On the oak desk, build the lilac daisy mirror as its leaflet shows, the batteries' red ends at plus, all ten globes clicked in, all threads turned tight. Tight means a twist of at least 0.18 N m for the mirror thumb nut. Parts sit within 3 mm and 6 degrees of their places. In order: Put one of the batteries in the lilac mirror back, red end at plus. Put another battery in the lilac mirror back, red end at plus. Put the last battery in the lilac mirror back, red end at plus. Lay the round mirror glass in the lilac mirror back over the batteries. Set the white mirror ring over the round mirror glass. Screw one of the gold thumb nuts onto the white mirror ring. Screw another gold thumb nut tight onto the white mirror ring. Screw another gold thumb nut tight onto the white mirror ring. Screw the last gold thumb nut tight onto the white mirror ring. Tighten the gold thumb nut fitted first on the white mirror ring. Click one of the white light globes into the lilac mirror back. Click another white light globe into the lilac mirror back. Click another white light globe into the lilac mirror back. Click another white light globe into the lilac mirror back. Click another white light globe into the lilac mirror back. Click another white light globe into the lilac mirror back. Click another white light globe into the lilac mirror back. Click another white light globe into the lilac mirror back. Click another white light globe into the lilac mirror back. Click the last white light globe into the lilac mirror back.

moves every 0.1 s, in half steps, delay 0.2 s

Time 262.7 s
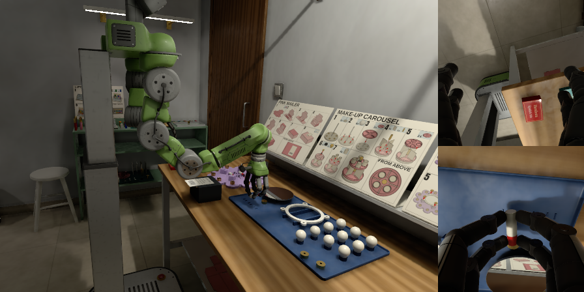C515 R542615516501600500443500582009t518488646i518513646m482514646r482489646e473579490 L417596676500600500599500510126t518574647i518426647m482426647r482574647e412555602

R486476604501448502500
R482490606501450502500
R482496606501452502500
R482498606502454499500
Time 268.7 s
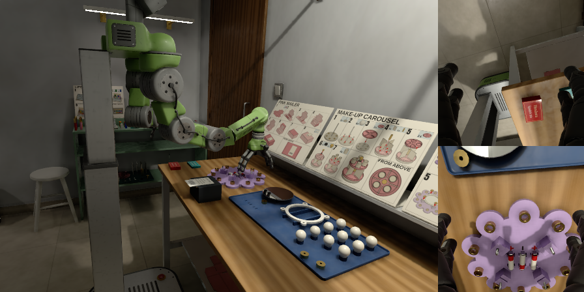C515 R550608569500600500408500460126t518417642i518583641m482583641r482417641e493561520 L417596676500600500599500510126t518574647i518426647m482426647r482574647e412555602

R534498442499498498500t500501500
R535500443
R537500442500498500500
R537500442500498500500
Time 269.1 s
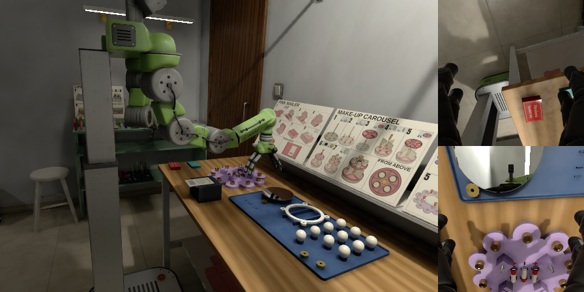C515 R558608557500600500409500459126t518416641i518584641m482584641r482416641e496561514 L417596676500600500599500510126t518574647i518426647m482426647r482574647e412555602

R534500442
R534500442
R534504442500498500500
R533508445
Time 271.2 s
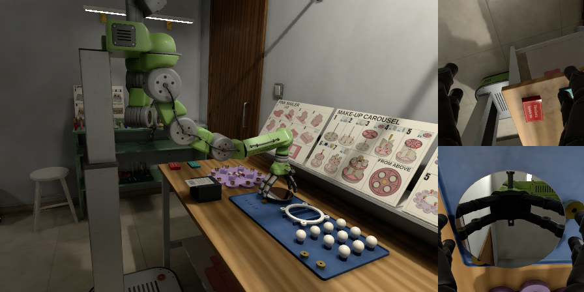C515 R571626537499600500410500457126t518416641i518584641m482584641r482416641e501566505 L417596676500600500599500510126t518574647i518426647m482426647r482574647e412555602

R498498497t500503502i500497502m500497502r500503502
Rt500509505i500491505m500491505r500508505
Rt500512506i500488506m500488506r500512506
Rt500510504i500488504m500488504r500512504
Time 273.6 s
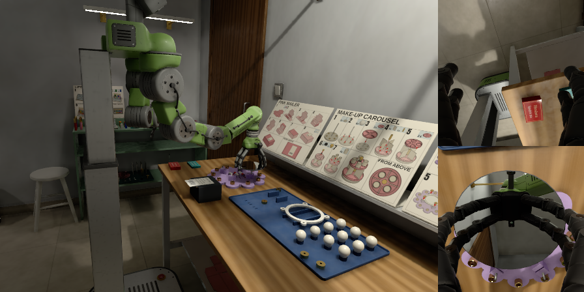C515 R542608581500600500408500461126t519426645i518571647m482571647r482426646e491560524 L417596676500600500599500510126t518574647i518426647m482426647r482574647e412555602

R450522573t499517504i500474505m500474505
R463530551503502500500
R480530527
R493522508
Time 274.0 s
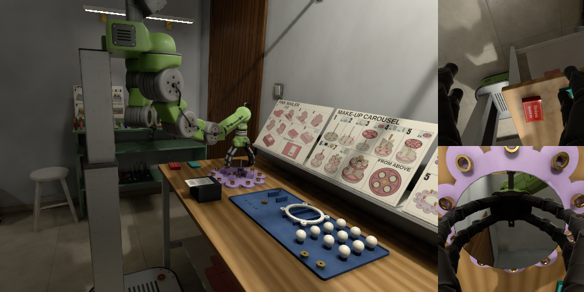C515 R531612598500600499408500461126t518426645i518571647m482571647r482426646e488558534 L417596676500600500599500510126t518574647i518426647m482426647r482574647e412555602

R498508501
R499502498
hold
R498498497
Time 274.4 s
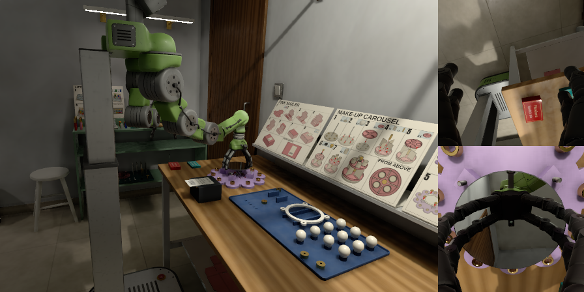C515 R529616601500600500407500462126t518426645i518571647m482571647r482426646e487559536 L417596676500600500599500510126t518574647i518426647m482426647r482574647e412555601

hold
R499498496
R500508497
R499520498
R496526498
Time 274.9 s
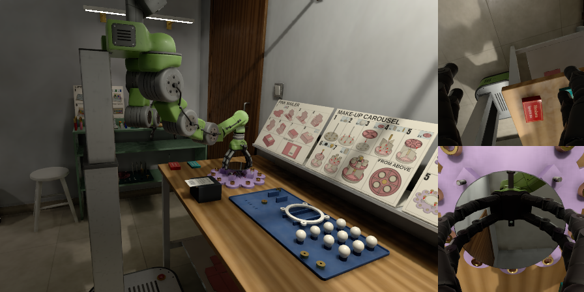C515 R529616601500600500407500462126t518426645i518571647m482571647r482426646e486559536 L417596676500600500599500510126t518574647i518426647m482426647r482574647e412555602

R496524498
R498520497t500517505r500535507
R499514496500500500500
R500508497
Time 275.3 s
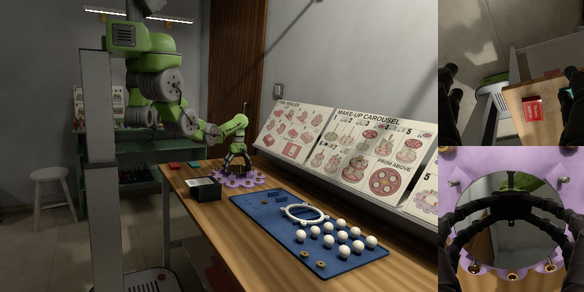C515 R529621601500600500407500462126t518426645i518571647m482571647r482426646e486560536 L417596676500600500599500510126t518574647i518426647m482426647r482574647e412555602

hold
hold
R498498497
hold
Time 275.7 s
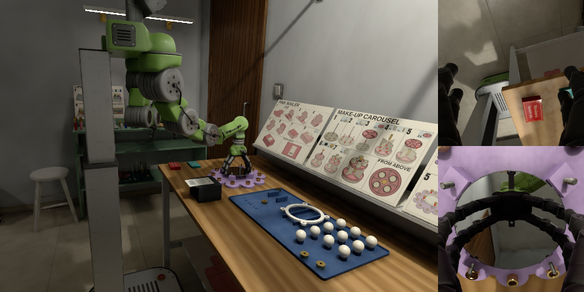C515 R529623601500600500407500462126t519426646i518571647m482571647r482427646e486560536 L417596676500600500599500510126t518574647i518426647m482426647r482574647e412555602

hold
R499500498t500513504i500481505m500481505r500526506
Rt500504502i500494502m500494502r500508503
Rt500499500i500501500m500501500r500499500
Rt500499500r500499500
Rt500498500i500501501m500501501r500499500
Rt500498499i500501500m500501500r500498499
R499498496t500495497i500505497m500505497r500495497
Rt500495497i500506496m500506496r500494496
Rt500497498r500496498
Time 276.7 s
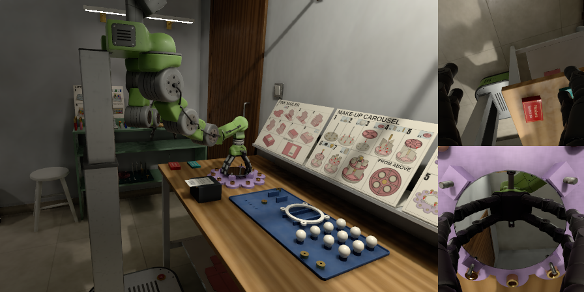C515 R529624601500600500407500462126t519423645i518575646m482575646r482423645e486560536 L417596676500600500599500510126t518574647i518426647m482426647r482574647e412555602

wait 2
Rr500501500
R499496498
R499480498
R499458496t500497498i500503498m500503498r500497498
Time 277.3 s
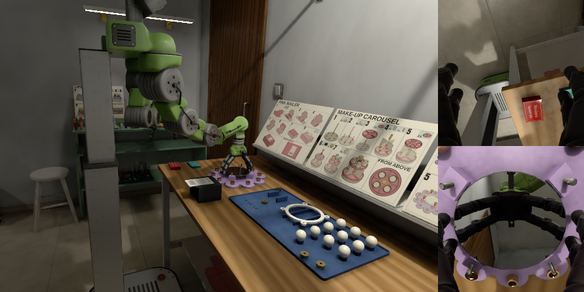C515 R529624601500600500407500462126t519419642i518581642m482581642r482418643e486560536 L417596676500600500599500510126t518574647i518426647m482426647r482574647e412555602

R503436488t500493495i500508495m500508495r500492495
R511426474
R529440445
R544466416498498501500
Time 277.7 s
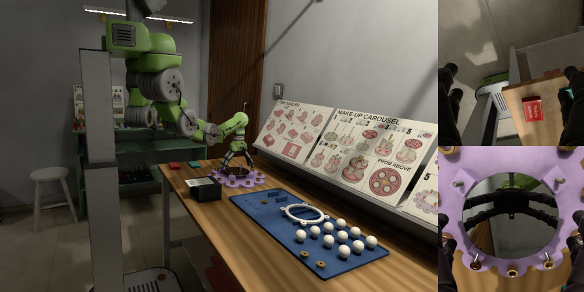C515 R529616600500600500407500462126t519416640i518584641m482583641r482416641e486560535 L417596676500600500599500510126t518574647i518426647m482426647r482574647e412555602

R554486399
R556494395498498501500
R556498395
R554500396498498501500
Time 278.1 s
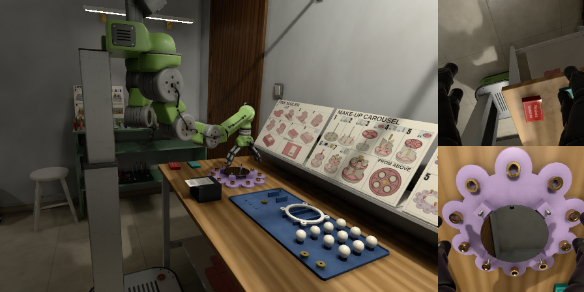C515 R537608586500600501408501461126t519412637i518588638m482588638r482412638e489561527 L417596676500600500599500510126t518574647i518426647m482426647r482574647e412555602

R556498398
R557498397
R557500397499498498500
R554500396
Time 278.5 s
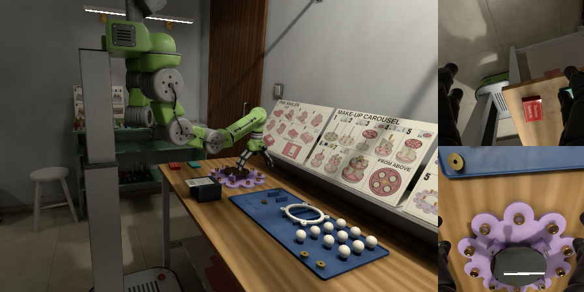C515 R549607565500600501408500460126t519412637i518588638m482588638r482412638e492563516 L417596676500600500599500510126t518574647i518426647m482426647r482574647e412555602

R554500399
R554500399498498501500
R556500398
R556498398
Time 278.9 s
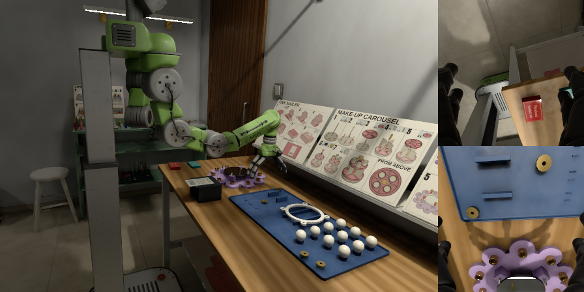C515 R561607545500600501409501459126t519412637i518588638m482588638r482412638e495563507 L417596676500600500599500510126t518574647i518426647m482426647r482574647e412555602

R556498398
R554498399499498498500
R554500399
R554502399
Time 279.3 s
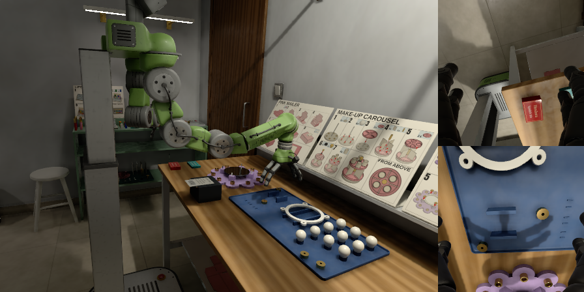C515 R572608524499600500409499458126t519412637i518588638m482588638r482412638e501561500 L417596676500600500599500510126t518574647i518426647m482426647r482574647e412555602

R552508400
R547516409499498498500
R531524439
R516528468
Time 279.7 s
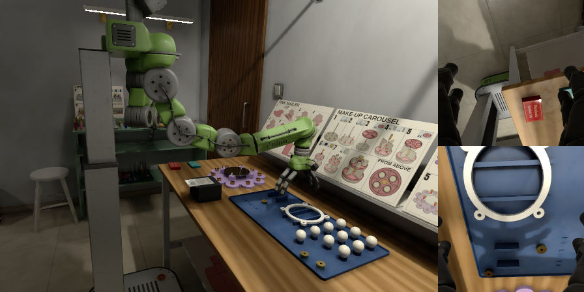C515 R584608504499600500410499457126t519412637i518588638m482588638r482412638e509558492 L417596676500600500599500510126t518574647i518426647m482426647r482574647e412555602

R504520489
R500510497
hold
hold
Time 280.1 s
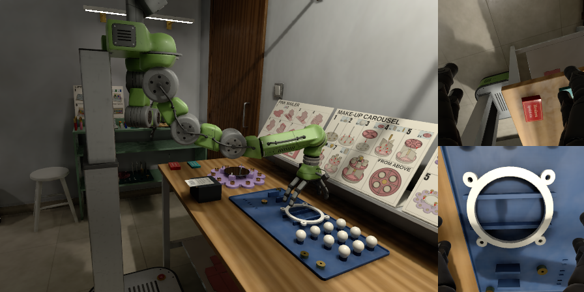C515 R589614495499600500410499457126t519412637i518588638m482588638r482412638e512557488 L417596675500600500599500510126t518574647i518426647m482426647r482574647e412555602

hold
hold
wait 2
R497498500
hold
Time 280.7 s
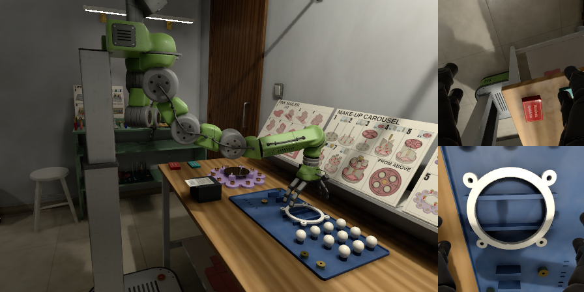C515 R589614495500600500410500457126t519412637i518588638m482588638r482412638e512558488 L417596676500600500599500510126t518574647i518426647m482426647r482574647e412555602

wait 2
R499514498
R499532498
R499544498
R499546498
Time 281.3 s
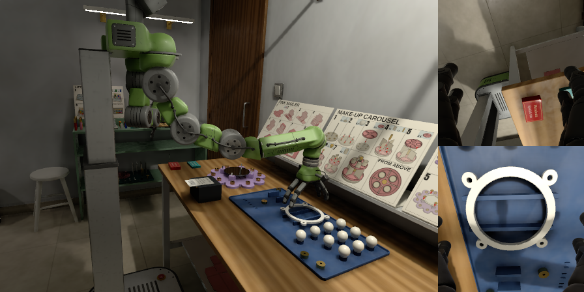C515 R589616495500600500410500457126t519412637i518588638m482588638r482412638e512558488 L417596676500600500599500510126t518574647i518426647m482426647r482574647e412555602

R499546498
R499540498
R499524498
hold
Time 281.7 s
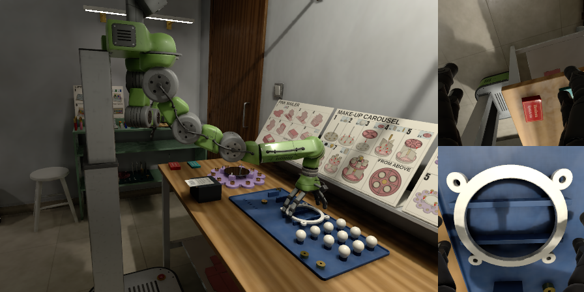C515 R589626495499600500410499457126t519412637i518588638m482588638r482412638e512561488 L417596676500600500599500510126t518574647i518426647m482426647r482574647e412555602

hold
Rt500503502i500496502m500497502r500504502
Rt500508506i500491506m500491506r500509506
Rt500512508i500488508m500488508r500512508
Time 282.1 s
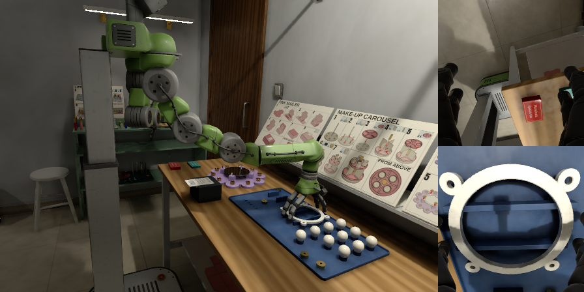C515 R589628495500600500410500457126t519412637i518588638m482588638r482412638e512561488 L417596676500600500599500510126t518574647i518426647m482426647r482574647e412555602

Rt500511507i500489507m500488507r500511507
Rt500510504i500488504m500487504r500513504
Rt500503500i500490504m500490504r500509503
Rt500509502i500480506m500480506r500519506
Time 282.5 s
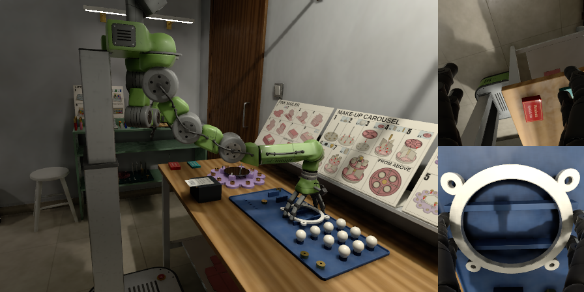C515 R589628495500600500410500457126t519421644i518581643m482580643r482420644e512561488 L417596676500600500599500510126t518574647i518426647m482426647r482574647e412555602

Rt500516505i500470508m500470508r500529508
R497496500i500471508m500471508
R499480498t500516505
R498458501i500473507
R491430512m500473507
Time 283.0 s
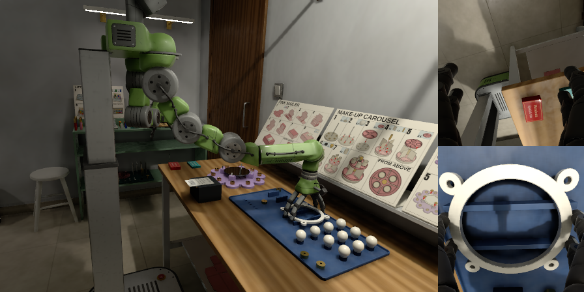C515 R589628495500600500410499457126t519421643i518578644m482578644r482421643e512561488 L417596676500600500599500510126t518574647i518426647m482426647r482574647e412555602

R480416527
R467422555500502500500
R453444581
R446470594501502502500
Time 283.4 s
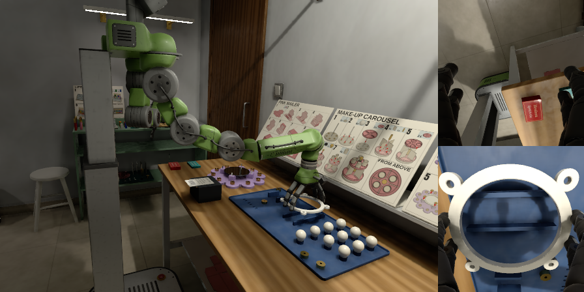C515 R587615498501600500410500457126t519421643i518578644m482578644r482421643e511560489 L417596675500600500599500510126t518574647i518426647m482426647r482574647e412555602

R443484601
R442494602500502503500
R440498600
R440500600501502502500
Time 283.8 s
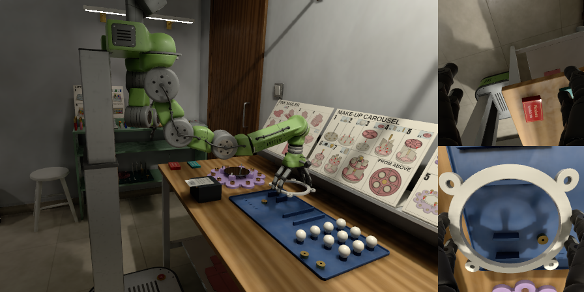C515 R577608516501600500409501458126t519421643i518578644m482578644r482421643e504561496 L417596676500600500599500510126t518574647i518426647m482426647r482574647e412555602

R442498599t499517505i500474507m500474507r500530508
R442498599
R442500599
R442500599501502502500
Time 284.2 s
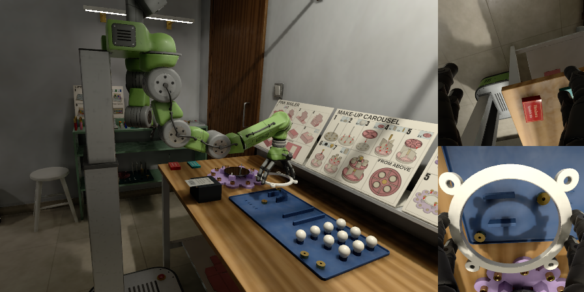C515 R565607536501600500409500459126t519421643i518578644m482578644r482421643e497563504 L417596676500600500599500510126t518574647i518426647m482426647r482574647e412555602

R444498598
R444498598
R444498598
R442498596503502500500
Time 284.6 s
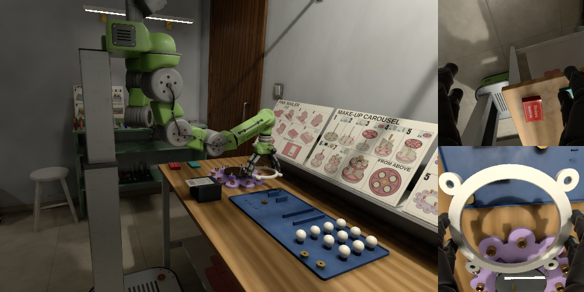C515 R554608557500600499408500460126t519421643i518578644m482578644r482421643e493563513 L417596676500600500599500510126t518574647i518426647m482426647r482574647e412555602

R442498596
R444500595502502499500
R446504594
R448512587
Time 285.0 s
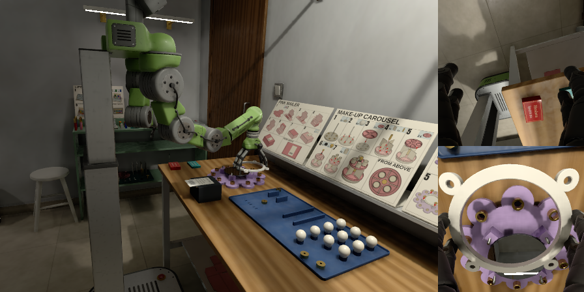C515 R542608578500600500408500461126t519421643i518578644m482578644r482421643e490562523 L417596676500600500599500510126t518574647i518426647m482426647r482574647e412555602

R455520577
R467528553
R482530529503502500500t500518506i500475507
R492522509
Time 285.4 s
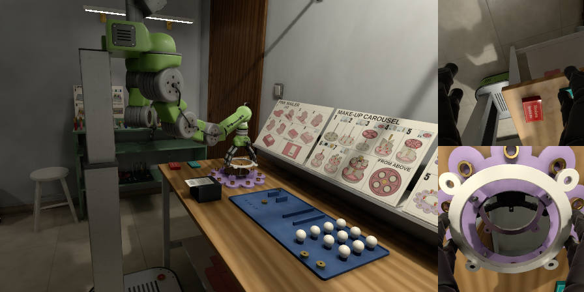C515 R532610596500600499408500462126t519421643i518578644m482578644r482421643e487559534 L417596676500600500599500510126t518574647i518426647m482426647r482574647e412555602

R498510501
hold
hold
hold
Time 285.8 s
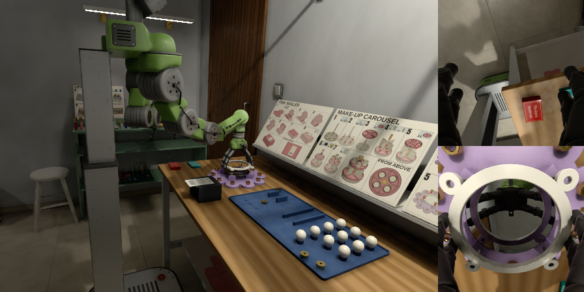C515 R529615601500600500407500462126t519421643i518578644m482578644r482421643e487559536 L417596676500600500599500510126t518574647i518426647m482426647r482574647e412555601

hold
hold
R499496496
hold
hold
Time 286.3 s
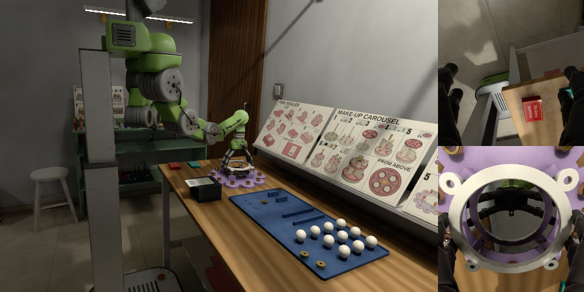C515 R529615601500600500407500462126t519421643i518578644m482578644r482421643e487559536 L417596676500600500599500510126t518574647i518426647m482426647r482574647e412555602

hold
R498510497
R498522497500498500500
R498526497
R499522498
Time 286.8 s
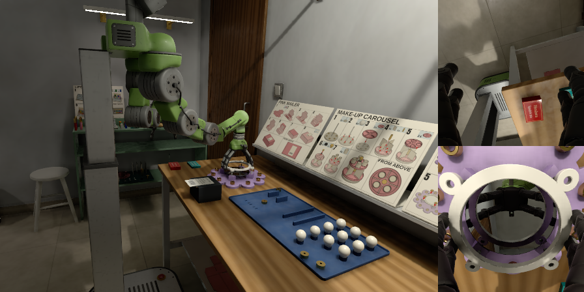C515 R529617601500600500407500462126t519421643i518578644m482578644r482421643e487559536 L417596676500600500599500510126t518574647i518426647m482426647r482574647e412555602

R499518498
R498514497
R498508497t499519506i500476507m500475507
R499504498
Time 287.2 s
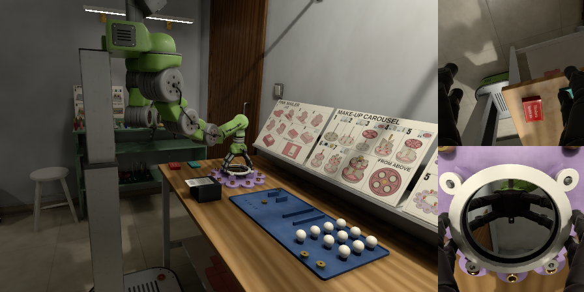C515 R529622601500600500408500461126t519421643i518578644m482578644r482421643e487560536 L417596676500600500599500510126t518574647i518426647m482426647r482574647e412555602

hold
hold
Rt500514505i500481506m500481506r500522507
Rt500505502i500494503m500494503r500507503
Rt500499500i500501500m500501500r500499500
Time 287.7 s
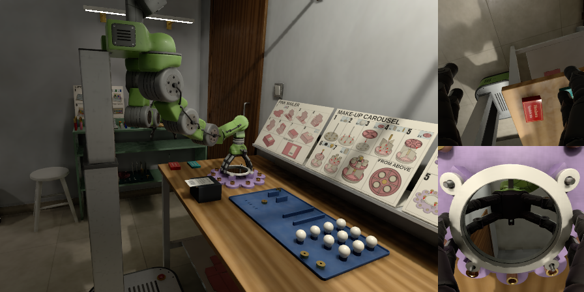C515 R529622601500600500408500461126t519422644i518579643m482579643r482421643e487560536 L417596676500600500599500510126t518574647i518426647m482426647r482574647e412555602

Rt500499499i500501499m500501499r500499499
Rt500498499i500501499m500501499r500498499
Rt500498498i500501498m500501498r500498498
Rt500494495i500505496m500505496r500495496
Rt500495496m500506496r500494496
Rt500496498i500504498m500504498r500496498
hold
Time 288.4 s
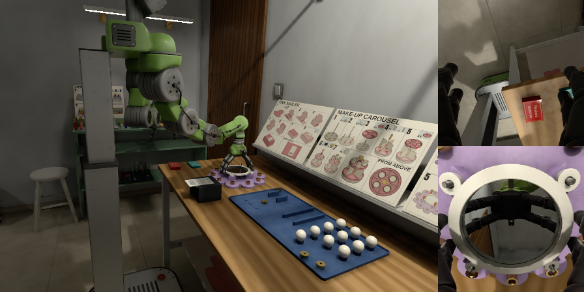C515 R529623601500600500408500461126t519416639i518583640m482583640r482416640e486561536 L417596676500600500599500510126t518574647i518426647m482426647r482574647e412555602

R499494496
R499478496
R501458494t500503502i500499501m500499501r500503502
R502438483t500508506i500493505m500493505r500508506
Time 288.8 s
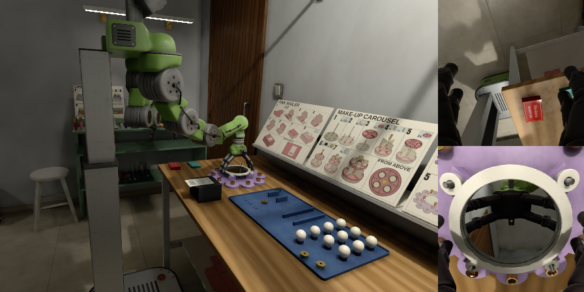C515 R529622601500600500408500461126t519413638i518586639m482586639r482413639e486561536 L417596676500600500599500510126t518574647i518426647m482426647r482574647e412555602

R508430464t500511507i500489507m500489507r500512507
R518446431t500511506i500488507m500489507r500513506
R526470402t500510503i500488504m500488504r500514503
R529488385498498501500t500507501i500488502m500488502r500511501
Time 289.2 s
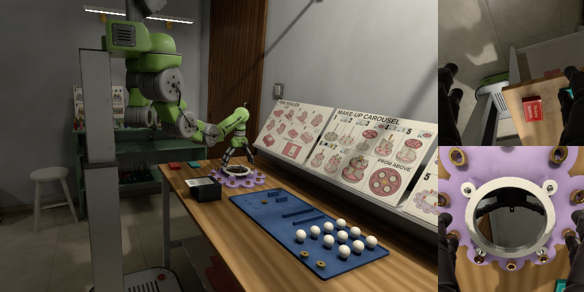C515 R530610596501600501408501461126t519422645i518579644m482579644r482422645e486560534 L417596676500600500599500510126t518574647i518426647m482426647r482574647e412555602

R530494384t500505500i500488500m500488500r500511500
R530498384t500503500i500489500m500489500r500512500
R529500385t500504500i500489500m500489500r500512500
R530502384t500509500i500488500m500488500r500512500
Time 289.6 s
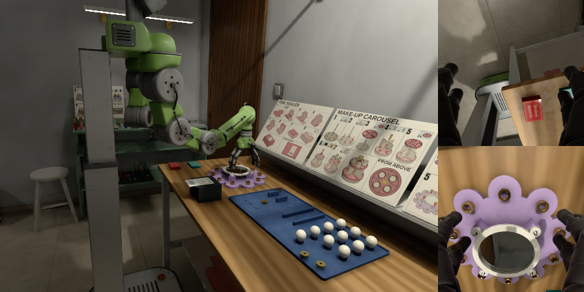C515 R536607574500600501408501461115t519432647i518563647m482564647r482438647e485565521 L417596676500600500599500510126t518574647i518426647m482426647r482574647e412555602

R530502384t500510500i500488500m500488500r500512500
R530500384t500510500i500489500m500488500r500512500
R529500383497498500500t500509500i500488500m500488500r500512500
R532500383t500509500i500488500m500488500r500512500
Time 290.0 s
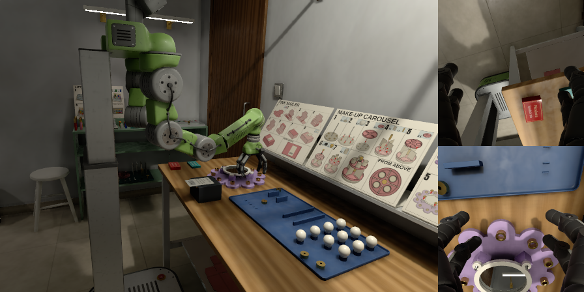C515 R543607551500600501408501461091t519442647i518549647m482550647r482452647e484568508 L417596676500600500599500510126t518574647i518426647m482426647r482574647e412555602

R530502384t500509500i500488500m500488500r500512500
R530500384t500510500i500488500m500488500r500512500
R530500384498498501500t500510500i500488500m500488500r500512500
R530500384t500510500i500488500m500488500r500512500
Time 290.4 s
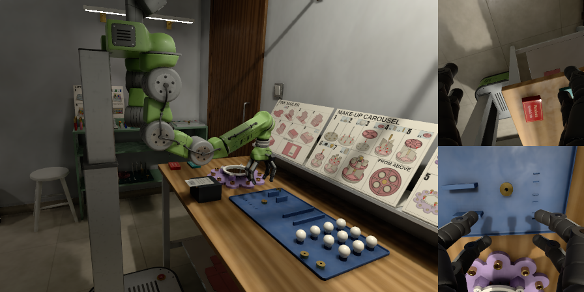C515 R549607528500600501408501460066t519453647i518536647m482535647r482467647e482568498 L417596676500600500599500510126t518574647i518426647m482426647r482574647e412555602

R529500385t500512500i500487500m500488500r500511500
R529500385t500512500i500494500m500495500r500505500
R529500385t500513500i500494500m500494500r500504500
R530500387t500513500
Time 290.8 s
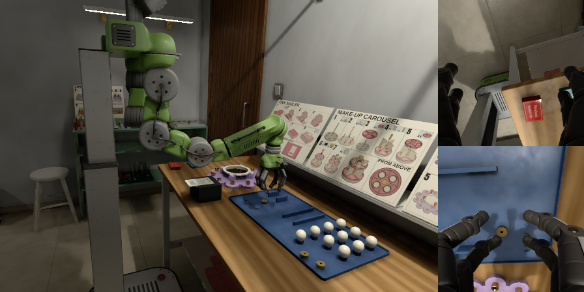C515 R556607505500600501409500459038t519467647i518521647m482522647r482480647e483567490 L417596676500600500599500510126t518574647i518426647m482426647r482574647e412555602

R530498387499498498500t500503499i500494499m500494499r500506499
R530500387t500507497i500487495m500487495r500513495
R530498387t500502499i500498499m500498499r500502499
R530498387t500509498i500493497m500492497r500507497
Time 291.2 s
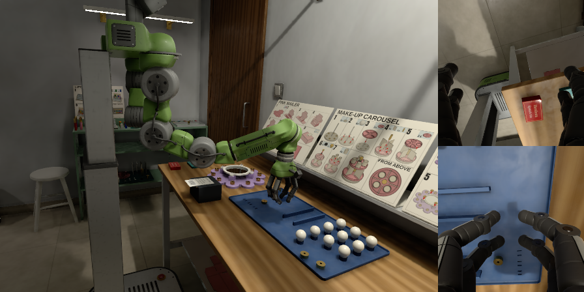C515 R562607481500600501409500458021t519479646i518516646m482516646r482485646e487565483 L417596676500600500599500510126t518574647i518426647m482426647r482574647e412555602

R528498388t500512497i500488495m500487495r500512495
R527498387497498500500t500498501i500506502m500506502r500494502
R528498388t500495503
R530500387t500494503
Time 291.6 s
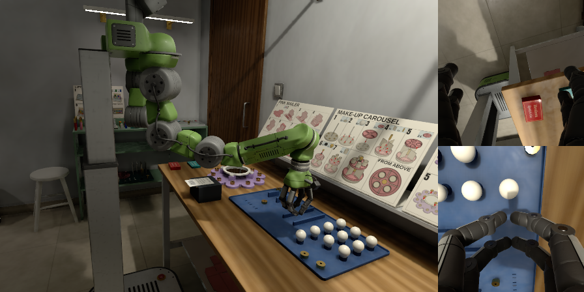C515 R568607459500600501409500458000t519490644i518505642m482506643r482494643e494562474 L417596676500600500599500510126t518574647i518426647m482426647r482574647e412555602

R530504390
R530512390
R527524397
R519546423
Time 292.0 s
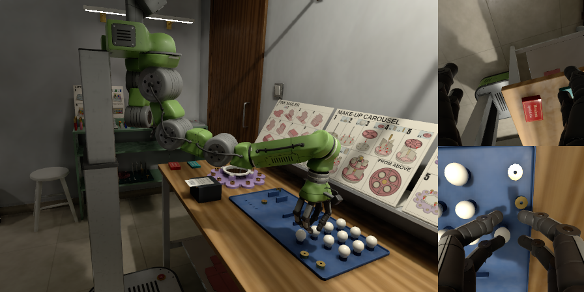C515 R575608436499600501410499457017t519483647i518516646m482517646r482484646e503557464 L417596675500600500599500510126t518574647i518426647m482426647r482574647e412555602

R511564454
R504562482
R500548497
R500528503
